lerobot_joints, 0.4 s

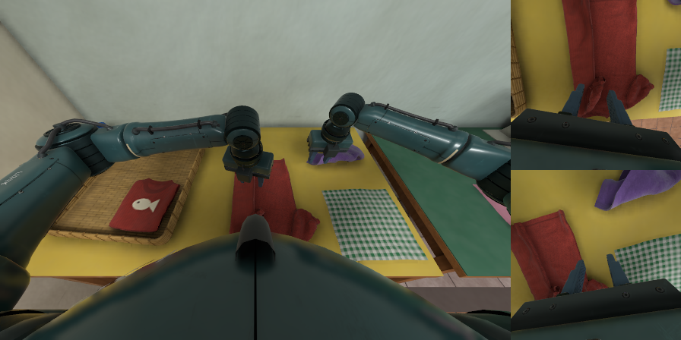R joints 70 45 -77 99 68 -85 53, 508 -212 164, 18 0 -98, -1 -100 0, 40. L joints 75 21 -83 111 68 -93 72, 400 10 192, 17 -6 -98, -27 -96 1, 43. Torso joints 445. Base. Head 0 50. Camera 106 0 588, 64 0 -77, 0 -100 0
{"right_j1.pos": 70.5, "right_j2.pos": 45.3, "right_j3.pos": -76.7, "right_j4.pos": 98.8, "right_j5.pos": 68.3, "right_j6.pos": -84.9, "right_j7.pos": 52.6, "right_grip.pos": 37, "left_j1.pos": 75.3, "left_j2.pos": 20.8, "left_j3.pos": -82.8, "left_j4.pos": 110.9, "left_j5.pos": 68.0, "left_j6.pos": -92.8, "left_j7.pos": 72.1, "left_grip.pos": 39, "t1.pos": 444.8, "forward.pos": 0.0, "left.pos": 0.0, "turn_left.pos": 0.0, "pan.pos": 0.0, "tilt.pos": 50.0}

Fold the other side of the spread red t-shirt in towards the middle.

{"right_j1.pos": 68.3, "right_j2.pos": 38.3, "right_j3.pos": -78.3, "right_j4.pos": 90.5, "right_j5.pos": 62.5, "right_j6.pos": -79.5, "right_j7.pos": 52.2, "right_grip.pos": 37, "left_j1.pos": 73.3, "left_j2.pos": 10.1, "left_j3.pos": -84.8, "left_j4.pos": 107.4, "left_j5.pos": 70.3, "left_j6.pos": -95.1, "left_j7.pos": 73.9, "left_grip.pos": 39, "t1.pos": 444.8, "forward.pos": -0.1, "left.pos": 0.0, "turn_left.pos": 0.0, "pan.pos": 0.0, "tilt.pos": 50.0}
